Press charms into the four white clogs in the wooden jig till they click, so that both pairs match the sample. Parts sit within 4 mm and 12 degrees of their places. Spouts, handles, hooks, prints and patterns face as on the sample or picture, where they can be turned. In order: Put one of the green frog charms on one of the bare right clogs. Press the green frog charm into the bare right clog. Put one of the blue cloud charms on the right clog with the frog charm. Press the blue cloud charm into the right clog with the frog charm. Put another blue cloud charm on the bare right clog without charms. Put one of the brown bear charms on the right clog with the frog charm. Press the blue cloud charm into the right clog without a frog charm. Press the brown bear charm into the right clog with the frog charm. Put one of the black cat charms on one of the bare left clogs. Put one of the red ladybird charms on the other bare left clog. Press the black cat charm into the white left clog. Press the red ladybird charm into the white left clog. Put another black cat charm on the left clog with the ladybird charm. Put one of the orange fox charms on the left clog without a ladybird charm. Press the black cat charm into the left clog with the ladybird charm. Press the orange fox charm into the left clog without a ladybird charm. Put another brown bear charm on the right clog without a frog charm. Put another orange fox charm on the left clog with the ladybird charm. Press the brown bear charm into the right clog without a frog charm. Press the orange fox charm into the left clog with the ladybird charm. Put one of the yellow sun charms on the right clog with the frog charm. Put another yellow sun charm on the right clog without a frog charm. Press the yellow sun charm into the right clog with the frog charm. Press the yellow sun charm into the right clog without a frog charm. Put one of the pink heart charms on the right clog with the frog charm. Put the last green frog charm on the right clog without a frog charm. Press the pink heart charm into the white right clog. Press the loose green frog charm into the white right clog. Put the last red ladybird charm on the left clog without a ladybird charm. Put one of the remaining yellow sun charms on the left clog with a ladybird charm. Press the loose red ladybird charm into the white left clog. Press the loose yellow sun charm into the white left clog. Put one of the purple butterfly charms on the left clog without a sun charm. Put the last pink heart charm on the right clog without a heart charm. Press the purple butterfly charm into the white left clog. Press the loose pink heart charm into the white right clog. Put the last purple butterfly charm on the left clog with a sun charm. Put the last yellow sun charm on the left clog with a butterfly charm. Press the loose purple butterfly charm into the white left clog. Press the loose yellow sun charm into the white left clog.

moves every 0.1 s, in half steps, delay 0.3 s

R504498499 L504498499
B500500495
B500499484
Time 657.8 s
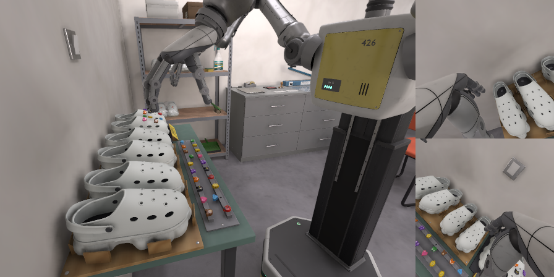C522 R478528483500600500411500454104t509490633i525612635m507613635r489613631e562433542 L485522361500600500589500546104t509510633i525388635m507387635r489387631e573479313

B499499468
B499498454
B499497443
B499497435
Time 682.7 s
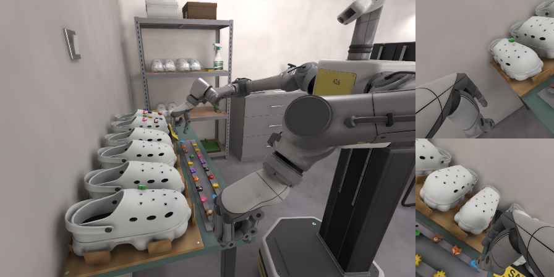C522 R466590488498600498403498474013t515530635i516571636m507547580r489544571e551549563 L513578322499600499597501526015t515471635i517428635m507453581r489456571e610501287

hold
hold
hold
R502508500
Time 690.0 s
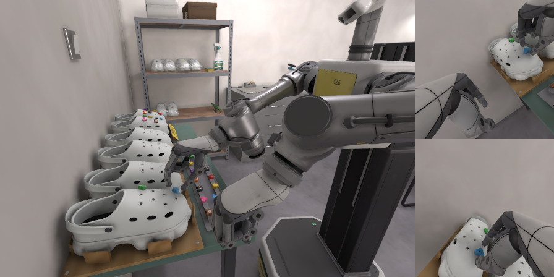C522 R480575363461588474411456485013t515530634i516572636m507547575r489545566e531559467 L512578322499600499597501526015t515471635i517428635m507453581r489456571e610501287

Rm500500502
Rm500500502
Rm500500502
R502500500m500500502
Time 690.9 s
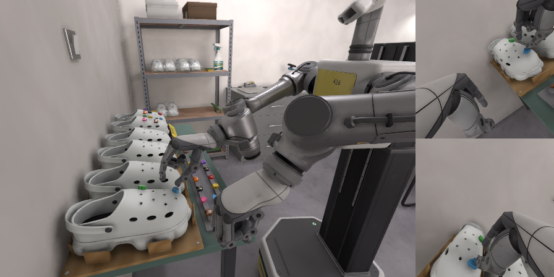C522 R476573362454584472415449487013t515531634i516571636m507547580r489544571e531558467 L512578322499600499597501526015t515471635i517428635m507453581r489456571e610501287

hold
Rt499495502
Rt499494502
R494512499t498490502i500502500
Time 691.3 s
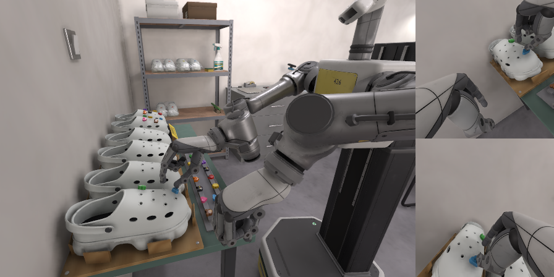C522 R476574362455584472415450487009t516535633i516571636m507547580r489544571e531559467 L513578322499600499597502526015t515471635i517428635m507453581r489456571e609502287

R498504500t498488502i500503500
R503496505t498486502
R512484510500496500500t498486502
R523474519502490500500t498488502
R528480524506482499500t500499500
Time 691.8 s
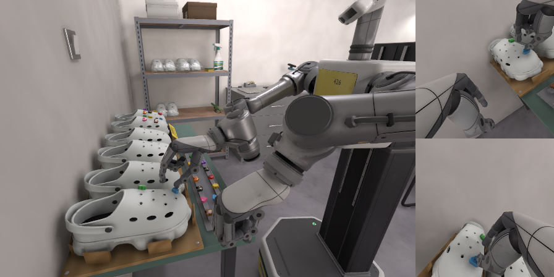C522 R476574362455585472414450486011t516533633i516573636m507547580r489544571e531559467 L512579322499600499597501526015t515471635i517428635m507453581r489456571e609502287

R530496526509474498500t501505499e483490546
R526506523509470496500t501507499e484490552
R523510521509470494500e487490548
R521510518511468494500e488486544
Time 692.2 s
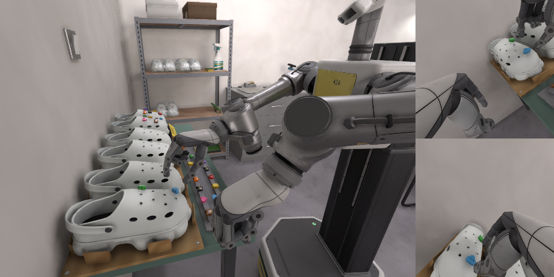C522 R481571366459586470416451476024t514521635i516574636m507547580r489544571e528558476 L513578322499600499597501526015t515471635i517428635m507453581r489456571e610501287

R519510516511468496500e488482542
R517510516509468496500
R515510517509468494500
R515508515511470494500
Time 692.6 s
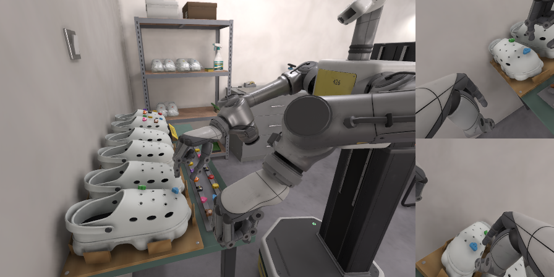C522 R486573370469590469423457453018t515527634i516574636m507547580r489544571e525555486 L512578322499600499597501526015t515471635i517428635m507453581r489456571e610501287

R516508513511470494500
R516510511509468494500
R514510513509468496500
R514510513511468496500
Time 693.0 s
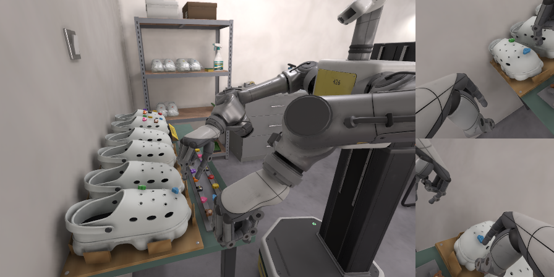C522 R490576372479593470435464433018t515527634i516574636m507547580r489544571e523549494 L512578322499600499597501526015t515471635i517428635m507453581r489456571e610501287

R514510513511470494500
R514510513511470494500e491442506
R514510513509468494500e491436502
R516512513509468494500e493438495
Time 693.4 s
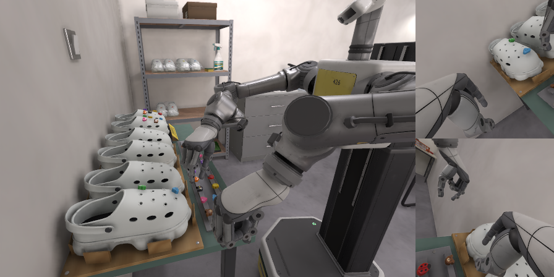C522 R493580375491596475455473415018t515527634i516574636m507547580r489544571e521540498 L512578322499600499597501526015t515471635i517428635m507453581r489456571e610501287

R516512513511470496500e496440489
R516514511511470496500e497448481
R516514513511470494500
R518516514511470494500
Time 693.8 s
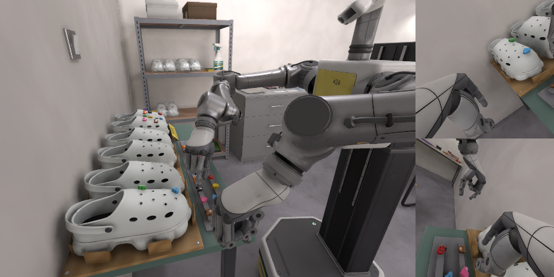C522 R496583377499598480473481406018t515527634i516574636m507547580r489544571e519527498 L512578322499600499597501526015t515471635i517428635m507453581r489456571e610501287

R518516512511470496500
R518520512509470496500
R518520512509474496500
R517520509509480498500
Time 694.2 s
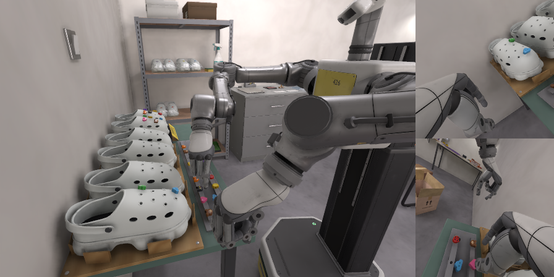C522 R500586380505599489494489401018t515527634i516574636m507547580r489544571e519523494 L512578322499600499597501526015t515471635i517428635m507453581r489456571e610502287

R513518509507484497500
R507512505502488498500
R506508503502494498500
R503504505
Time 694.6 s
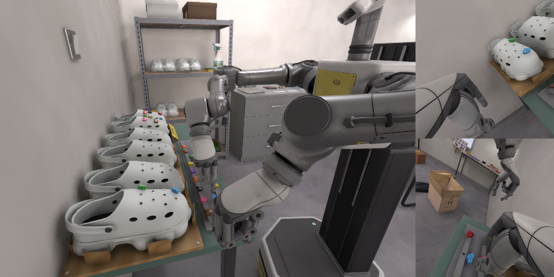C522 R503591382509600496512495401018t515527634i516574636m507547580r489544571e520527491 L512578322499600499597501526015t515471635i517428635m507453581r489456571e610502287

R504500503
hold
R502498502
R502500502500500502500
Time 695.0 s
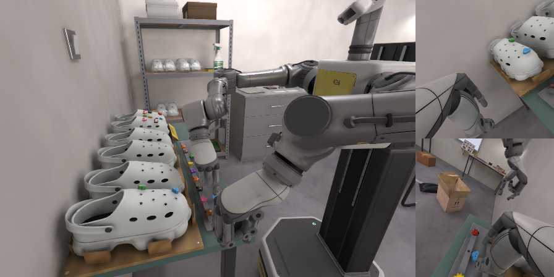C522 R504593383511599498516497401018t515527634i516574636m507547580r489544571e520529490 L512578322499600499597501526015t515471635i517428635m507453581r489456571e610502287

R504510501499502504500e500498498
R506524501499506506500
R506530501499506506500
R506530503499504504500t500502500i500497500
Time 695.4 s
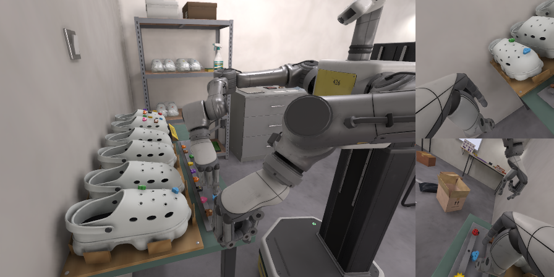C522 R504594383510600498516496401018t515527634i516574636m507547580r489544571e520528490 L512578322499600499597501526015t515471635i517428635m507453581r489456571e610502287

R504524503t501505500i500494500
R502514500t501505500i500494500
Rt501505500i500494500
R502498502t501505500i501493500
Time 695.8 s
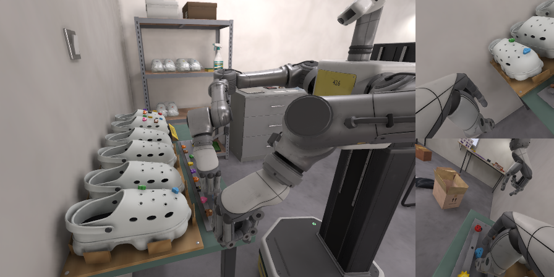C522 R504600383507600498513497401016t515528634i516573636m507547580r489544571e520530491 L512578322499600499597501526015t515471635i517428635m507453581r489456571e610502287

Rt500503499i500495499
Rt500508498i501491497m500500497r500500497
Rt500508497
Rt501511497i501490497m500500496r500500497
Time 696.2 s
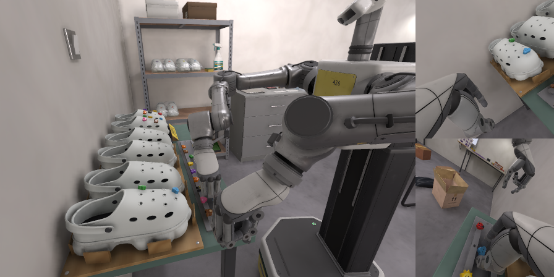C522 R504602383506600497513497401010t515532635i516568637m507547580r489544571e520531490 L512578322499600499597501526015t515471635i517428635m507453581r489456571e610502287

Rt501511498m500500497r500500497
Rt501510498m500500497r500500497
R502490502t501510498m500500497r500500497
R502478502t501510497m500500497r500501497
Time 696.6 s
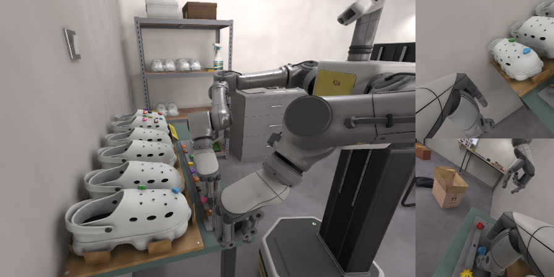C522 R504602383506600497513497401009t515532634i517567636m507547577r489544568e520531491 L512578322499600499597501526015t515471635i517428635m507453581r489456571e610502287

R504468503
R504462501t501510498m500500497r500501497
R504468501e500480500
R502480502t501510498m500500497r500501498
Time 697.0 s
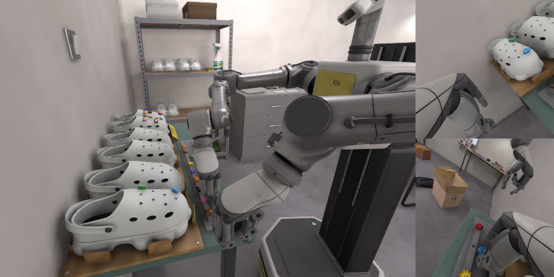C522 R504599383506600497513497401009t515532634i516567636m507548573r489544564e520529491 L512578322499600499597501526015t515471635i517428635m507453581r489456571e610502287

R502490502
R502496502
hold
hold
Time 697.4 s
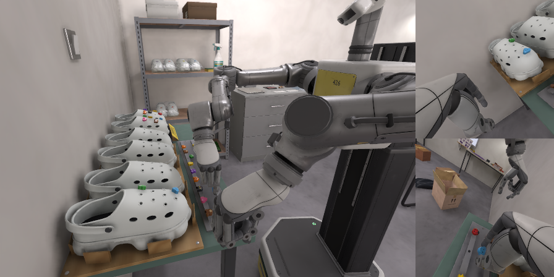C522 R504593383506600497513497401009t515532635i516567636m507548570r489545562e519525491 L513578322499600499597501526015t515471635i517428635m507453581r489456571e610502287

R499488506500510500500
R496478509500520500500
R496478511500524500500
R496484511500524500500
R495488513502524500500
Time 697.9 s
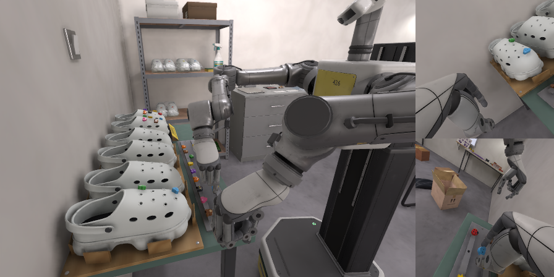C522 R504592383506600497507497400009t515532635i516567636m507548569r489546561e519522493 L512578322499600499597501526015t515471635i517428635m507453581r489456571e610502287

R495488513502524498500
R493488515502530498500
R491488515502534500500e500486508
R493488515500534500500e500494510
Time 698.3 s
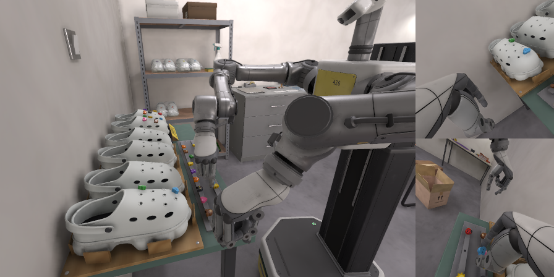C522 R502589386506600497489498401009t515532635i516567636m507548569r489546561e519517496 L512578322499600499597501526015t515471635i517428635m507453581r489456571e610502287

R493488517500536500500e500500510
R490492519502536498500
R491490517502536498500
R491488517502536498500
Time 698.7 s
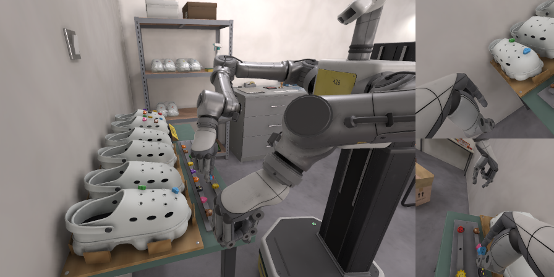C522 R500586389506600497461499408009t515532635i516567636m507548569r489546561e520515500 L513578322499600499597501526015t515471635i517428635m507453581r489456571e610501287

R490490519502536500500
R490490520502536500500
R490490520502534498500t501510497m500501499
R490490519502534498500t501510497
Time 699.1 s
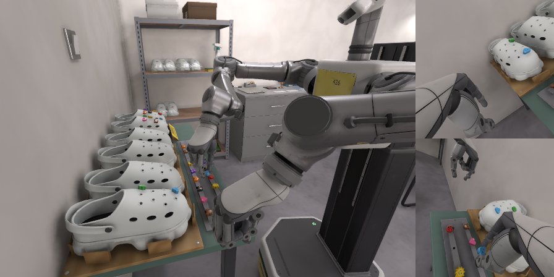C522 R497584392506600497440501420009t515532635i516567636m507548569r489546561e520517502 L512578322499600499597501526015t515471635i517428635m507453581r489456571e610501287

R488490518502536498500t501510497
R488490520504536501500t501510498e500490490
R488492522504536501500t501510498e500488490
R488492522502534498500t501510498e500492490
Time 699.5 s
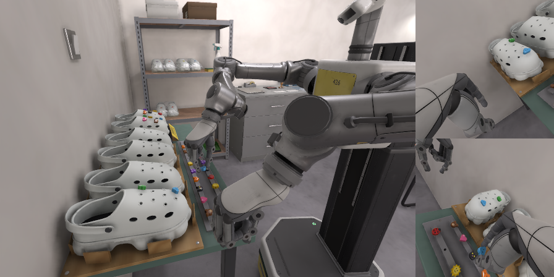C522 R495583396507600496421503439010t516532634i516567636m507549569r489546561e520517502 L512578322499600499597501526015t515471635i517428635m507453581r489456571e610502287

R488490520502534498500t501510497i502490497
R488490520504536499500t501510497
R488490522504536501500t501510497
R488490522502534500500t500510498
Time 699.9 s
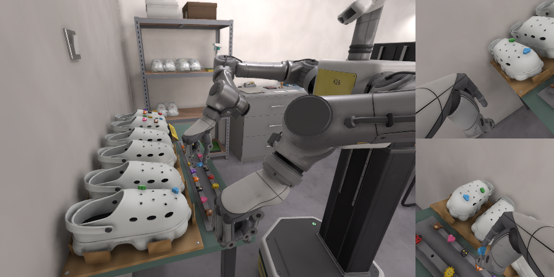C522 R491581400507600496407505463010t515532635i516567636m507549568r489546561e520515501 L512578322499600499597501526015t515471635i517428635m507453581r489456571e610501287

R488492522502534498500t501510498
R488492522504536499500t501510498
R488492522504536499500e501492476
R486492522502536500500e501488482
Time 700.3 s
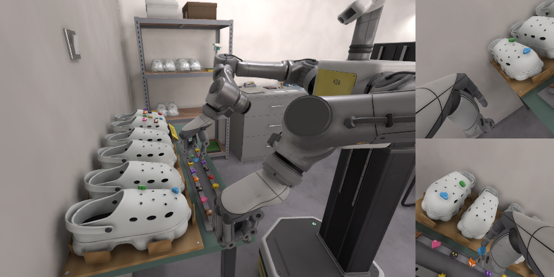C522 R488579405506600496401506489010t515532634i517567636m507549568r489546561e520514498 L512578322499600499597501526015t515471635i517428635m507453581r489456571e610501287

R488490522502534500500
R488490522504536499500
R488492522504536499500
R486492522502534500500
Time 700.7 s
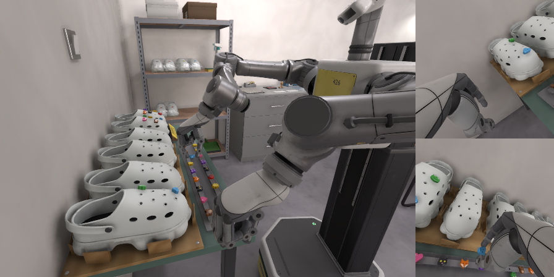C522 R485578409506600496402507517010t515532635i517567636m507549568r489546561e520511495 L512578322499600499597501526015t515471635i517428635m507453581r489456571e610502287

R486492522502534500500 L502498502
R487494524502534498500 L500498508
R488494522502532498500 L500500512
R486492522502530498500 L499500514
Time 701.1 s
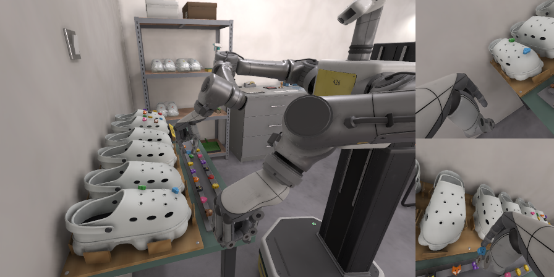C522 R481576414506600496410507543010t515532635i517567636m507549568r489546561e520511492 L512578322499600499597501526015t515471635i517428635m507453581r489456571e610502287

R486492522502528500500 L497498514
R488494522502526500500e501496484 L496500522
R488494522502522498500e503480482 L494504531
R486492522502520498500e505472483 L493504535
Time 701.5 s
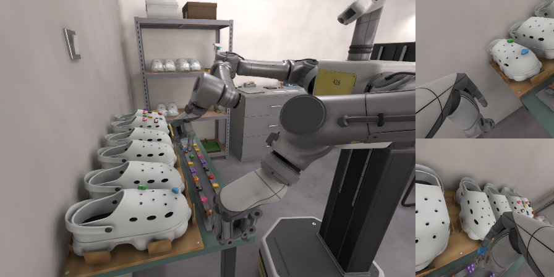C522 R478575418506600496423507564010t515532635i517567636m507549568r489546561e520512489 L512579324499600499597501526015t515471635i517428635m507453581r489456571e608503287

R485492524502522502500e503486486 L493506539
R484492530495520507500e500496512 L486512563
R480494539487518514500 L480518586
R475494544484518517500 L475522597500500500500e406540523
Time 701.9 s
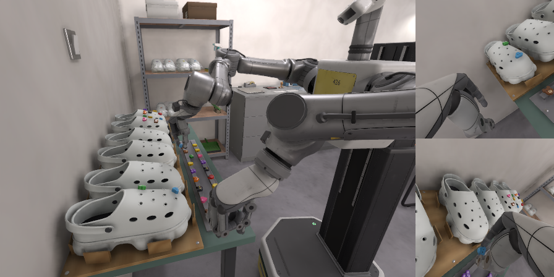C522 R474574423506600497436507576010t515532635i517567636m507549568r489546561e521507487 L510580330499600499597501526015t515471635i517428635m507453581r489456571e602506287

R476492540484518517500 L475524597e405542529
R481494535485518515500 L480526586
R483496534484518517500 L484526572
R482498531484518517500 L487526557
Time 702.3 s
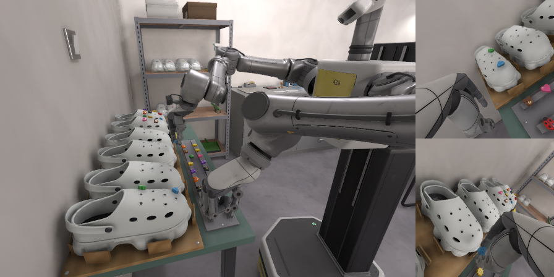C522 R469573430495599487447508584010t515532635i517567636m507549568r489546561e520507497 L505585349499600500597501526015t515471635i517428635m507453581r489456571e583514291

R482500529484518517500e500526535 L492524543
R483504523487514514500e499530526 L497518526
R486506518490510510500 L499512514
R494504509495506505500 L501506504
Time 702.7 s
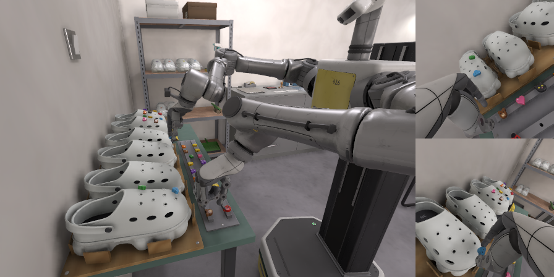C522 R463572437480595477457512590010t515532635i517567636m507549568r489546561e521510506 L501591363499600500596501526015t515471635i517428635m507453581r489456571e570522297

R499500504
hold
L502498502
hold
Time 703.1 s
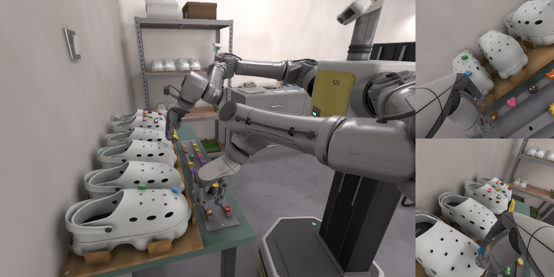C522 R460574439473592473463515592010t515532635i517567636m507549568r489546561e521513509 L501594365499600500596501526015t515471635i517428635m507453581r489456571e569524298

L502508502500498500500
L502520502500496500500
L502526502500496500500
Ri500491498 L502524502t501496499
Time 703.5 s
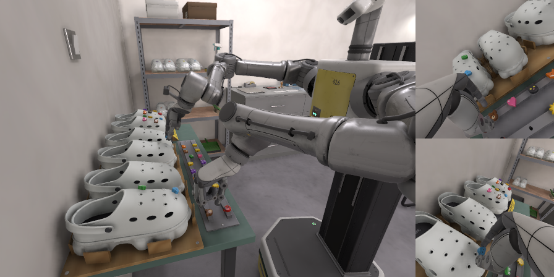C522 R460574440473592474463515592010t515532635i517567636m507549568r489546561e521513509 L501595366499600500596501527015t515471635i517428635m507453581r489456571e569524298

L502516502t501493499i499503500
L502508502
L502504502t501496500i500504500
Lt500497500i500504500
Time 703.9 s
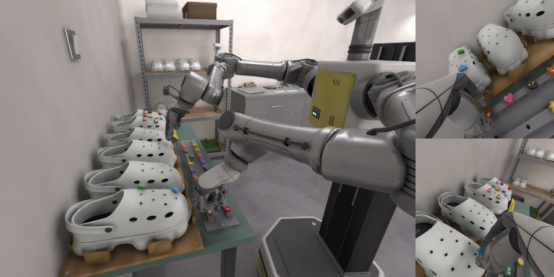C522 R460574439473592474463515592010t516533635i516567636m507549568r489546561e521513509 L500600366499600500596501528010t516467634i516429635m507453581r489456571e568527299

Lt500502500i500499500
L502496500t500497499i500504499m500500499
L504486501t500493498i501508498m500500496r500500497
L502472502500500502500t501489497i502511497
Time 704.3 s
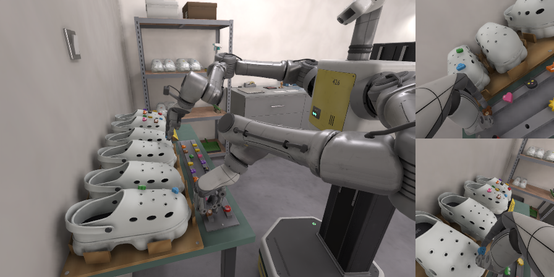C522 R460574440473592474463515592010t516533635i516567636m507549568r489546561e521513509 L500601366499600500596501528008t516466634i516430636m507453581r489456571e567528299

L500448500503500505500t501490497m500500496r500500497
L495426493508500510500t501489497m500500497r500500497
L486416477515502517500t501489497m500500497r500500497
L476416465520504524500t501490497m500500497r500500497
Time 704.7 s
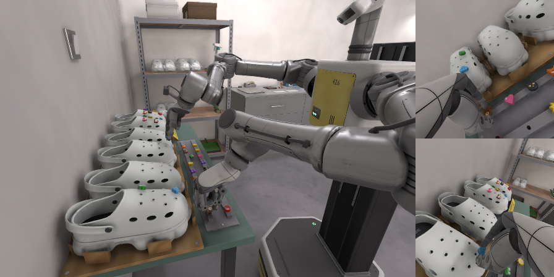C522 R460574439473592474463515592010t516533635i516567636m507549568r489546561e521513509 L500595365497600501596502528006t516465634i517432635m507453577r489456568e569525298

L466428455521504526500t501490497m500500497r500499497
L459444449521502526500
L451460446521502526500t501490497i501510497m500500497r500499497
L449472446520502524500
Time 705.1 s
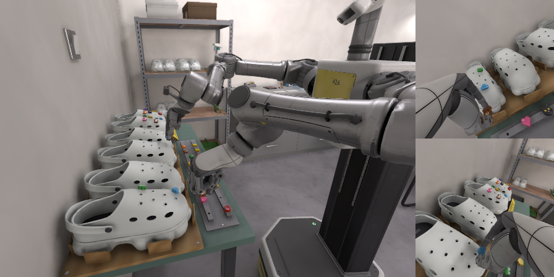C522 R460574439473592474463515592010t516533635i516567636m507549568r489546561e521513509 L493576357479597516595516528006t516464634i517432635m507452572r489456564e582516292

L454488453515502519500t501490497m500500497r500499498
L460500464510502514500
L471506480505500507500t501490497m500499498r500499499
L485510495503500505500
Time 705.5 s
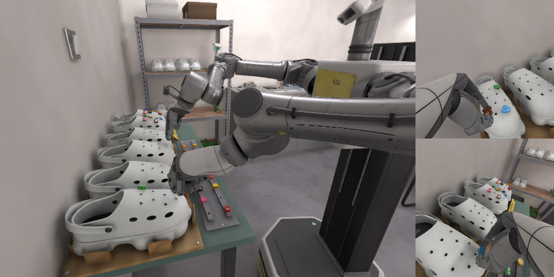C522 R460574439473592474463515592010t516533635i516567636m507549568r489546561e521513509 L483571348466590528592526529006t516464634i517432635m507452570r489455561e591514288

L496506501
hold
hold
Ri502489497 L502498502
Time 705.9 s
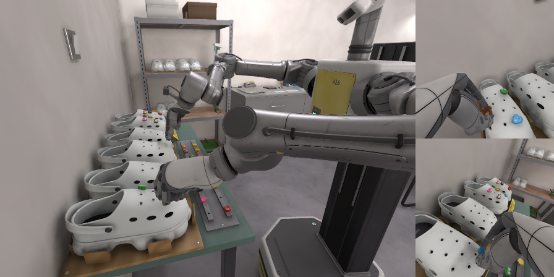C522 R460574440473592474463515592010t516533635i516567636m507549568r489546561e521513509 L478573345463588530591528529006t516464634i517432635m507451568r489454561e590516288

L502500502
R500506498504500503500 L499506504497496504500
R497512495509500506500 L499512508497494507500
R495514495507500505500 L497514507
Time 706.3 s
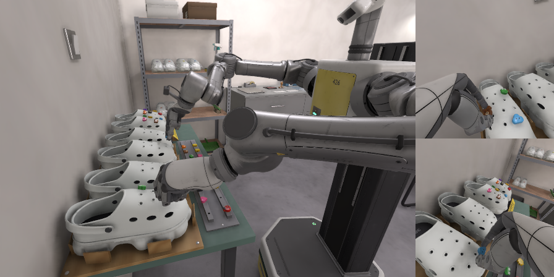C522 R460574439472592474463515592010t516533635i517567636m507549568r489546561e521513509 L478573345462588530591529529006t516464634i517432635m507451568r489454561e590516288

R497514495504500503500 L495512505497498504500
R498512498 L497508506
R500506500 L501506506
hold
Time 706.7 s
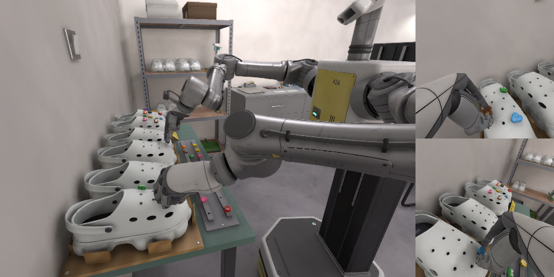C522 R459577438470593478462510592010t516533635i517567636m507549568r489546561e520515505 L477576346459587528589533531006t516464634i517432635m507451568r489454561e589520289

hold
hold
hold
hold
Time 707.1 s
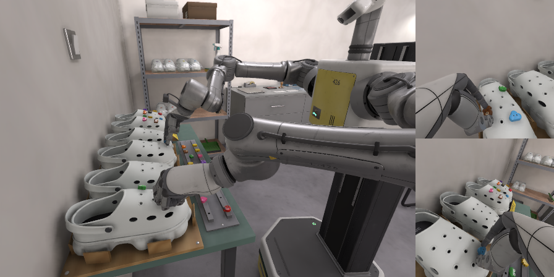C522 R459578438470593478462509592010t516532635i517567636m507549568r489546561e520515505 L476577346458587527589533531006t516465634i517432635m507451568r489454561e588521289

Rt501505499i501495499 L502498502t501495499i501505499
Rt500501500i500499500 L502498502500500502500t500499500i500501500
Rt500499500i500501500 Lt500501500i500499500
Rt500499500
Rt500499500i500501500 Lt500501500i500499500
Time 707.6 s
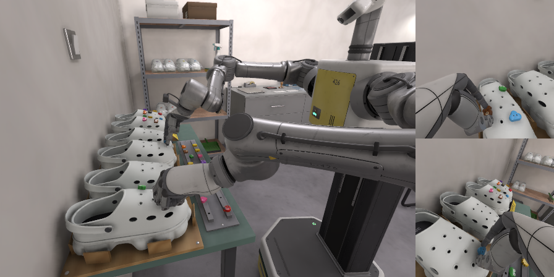C522 R459578438470593478462509592010t515532635i517568637m507549568r489546561e520515505 L476577346458587527589533531007t516465634i517432635m507451568r489454561e588521289

Rt500499500i500501500 Lt500501500
R502496502t499495499i499505499m500500501 L502494500t500503500i500497500
R504492503t499494499i499506499m500501504r500498505 L504490499
R509482506503502505500t499496499i499504499m499499507r500498507 L509482498500500502500t500503500m500501502r500501502e502486500
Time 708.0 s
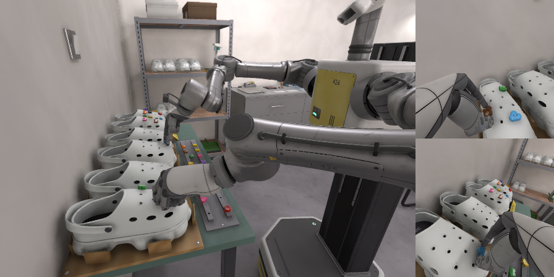C522 R459578438470593478462509592013t515530635i517569637m507549568r489546561e520515505 L476577346458587527589534531010t516467634i517430635m507451568r489454561e588521289

R512474512507504507500t500501500m499499504r500498507 L509474494501498506500t500503500m500501506r500501505
R507480530508506510500i500499500m500497505r500500505 L492472486500496508500r500501506
R498492540510506510500m500499505r500500503 L475476481500496508500t500502500i500499500m500500507r500501506
R496498530507504507500m500500506r500500502 L478484490499498506500m500500502r500501505
